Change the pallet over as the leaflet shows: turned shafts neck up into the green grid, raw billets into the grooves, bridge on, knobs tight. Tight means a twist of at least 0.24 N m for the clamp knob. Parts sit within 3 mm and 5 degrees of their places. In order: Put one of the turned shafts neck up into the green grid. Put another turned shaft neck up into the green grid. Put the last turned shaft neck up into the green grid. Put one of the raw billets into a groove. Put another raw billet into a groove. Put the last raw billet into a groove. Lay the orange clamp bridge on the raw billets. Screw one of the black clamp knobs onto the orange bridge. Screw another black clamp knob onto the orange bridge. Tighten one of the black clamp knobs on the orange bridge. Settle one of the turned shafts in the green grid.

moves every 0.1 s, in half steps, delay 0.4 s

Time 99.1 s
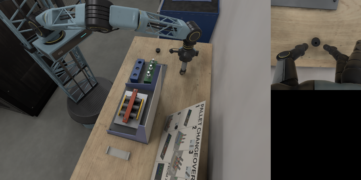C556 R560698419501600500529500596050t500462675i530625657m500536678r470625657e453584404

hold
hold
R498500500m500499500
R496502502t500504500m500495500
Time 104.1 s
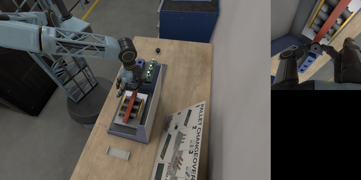C556 R479679375501600500403501477029t500472675i530601674m500524677r470595676e375560356

R500512500
R500510500
R500508500
R500504500
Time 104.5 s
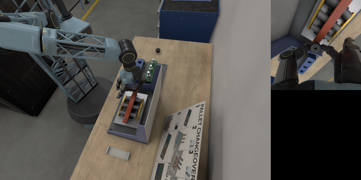C556 R479681374501600500403501477029t500472675i530601674m500524677r470595676e376560356

hold
hold
R502504500
R502506500
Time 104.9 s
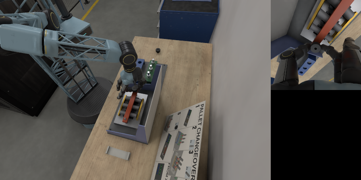C556 R478683374501600500403501477029t500472675i530601674m500524677r470595676e376562355

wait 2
R500504498502536502500
R500504498502572502500
R498504500500588500500
R498504500500588500500
R498504500500590500500e514470523
R498502500500592500500
